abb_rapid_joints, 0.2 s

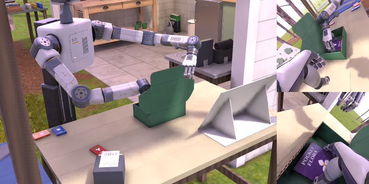R joints 51 8 -61 70 57 -57 -18, 590 84 23, 1 2 -100, 43 90 2, 96, tips 15 -12 123, 21 104 125, 4 103 125, -13 104 122, -28 97 106. L joints 68 45 -59 53 113 -83 -79, 636 322 154, 2 -13 -99, -16 98 -13, 36, tips 15 -22 124, 21 -72 125, 4 -73 125, -13 -73 122, -27 -75 109. Torso joints 716. Base. Camera 1417 -1355 880, -51 76 -40, 84 54 -5
T_ROB_R: MoveAbsJ [50.7,8.1,-60.7,69.6,57.3,-56.8,-18.2], vmax, fine, tool0;
T_ROB_R: g_MoveTo 96.0;
T_ROB_R: Set_thumb [14.7,-11.9,123.0];
T_ROB_R: Set_index [21.2,104.1,124.7];
T_ROB_R: Set_middle [4.1,103.3,125.2];
T_ROB_R: Set_ring [-12.9,103.5,121.7];
T_ROB_R: Set_little [-27.8,97.2,106.1];
T_ROB_L: MoveAbsJ [67.9,44.7,-59.3,52.6,112.6,-82.5,-79.4], vmax, fine, tool0;
T_ROB_L: g_MoveTo 35.8;
T_ROB_L: Set_thumb [14.8,-21.5,124.3];
T_ROB_L: Set_index [21.0,-71.9,125.4];
T_ROB_L: Set_middle [3.5,-72.8,125.4];
T_ROB_L: Set_ring [-12.8,-72.9,121.9];
T_ROB_L: Set_little [-27.4,-74.5,109.4];
Set_torso [715.7];
Set_base [0.0,0.0,0.0];

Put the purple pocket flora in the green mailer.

T_ROB_R: MoveAbsJ [50.3,7.9,-60.7,68.9,57.2,-56.2,-18.7], vmax, fine, tool0;
T_ROB_R: g_MoveTo 85.7;
T_ROB_R: Set_thumb [14.2,31.0,126.0];
T_ROB_R: Set_index [20.4,82.4,128.6];
T_ROB_R: Set_middle [4.1,88.4,125.4];
T_ROB_R: Set_ring [-12.7,96.5,123.2];
T_ROB_R: Set_little [-27.9,97.4,106.0];
T_ROB_L: g_MoveTo 35.2;
T_ROB_L: Set_thumb [14.2,-21.2,124.3];
T_ROB_L: Set_index [21.1,-71.3,125.5];
T_ROB_L: Set_ring [-12.8,-72.8,121.9];
T_ROB_L: Set_little [-27.3,-74.7,109.4];
Set_base [0.1,0.0,0.0];
